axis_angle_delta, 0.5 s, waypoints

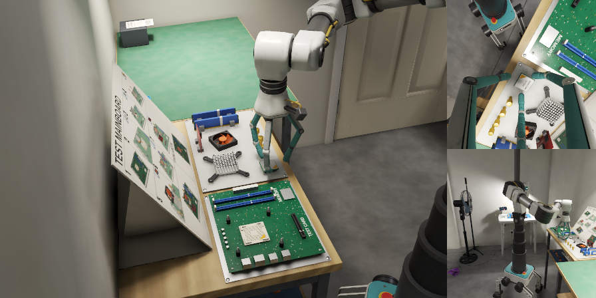R 440 7 28, 0 0 -100, 83 56 -1, 55, tips 0 -34 199, 29 17 200, -29 17 200. Camera 211 796 681, 33 -73 -60, -92 -38 -6

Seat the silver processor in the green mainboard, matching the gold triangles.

position: 0.1 0.0 -1.0; rotation: 0.51 -0.86 0.03 0.2; gripper: 5.4; thumb: 0.0 0.1 0.0; index: -0.1 0.0 0.0; middle: 0.1 0.0 0.0
